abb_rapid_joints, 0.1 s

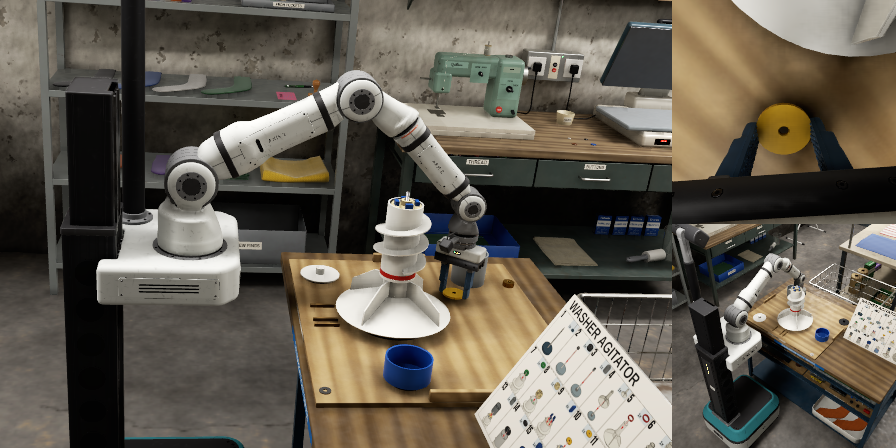R joints -1 55 81 0 44 -52, 693 7 38, -1 0 -100, -79 61 1, 49. Torso joints 513. Base. Camera 88 -1752 917, 16 91 -37, 99 -13 9
MoveAbsJ [-0.6,55.1,81.0,0.3,44.4,-51.9], vmax, fine, tool0;
g_MoveTo 49.3;
Set_torso [513.0];
Set_base [0.0,0.0,0.0];

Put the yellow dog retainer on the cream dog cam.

MoveAbsJ [-0.3,49.3,82.2,0.3,48.9,-52.1], vmax, fine, tool0;
g_MoveTo 44.3;
Set_base [0.1,0.0,0.0];
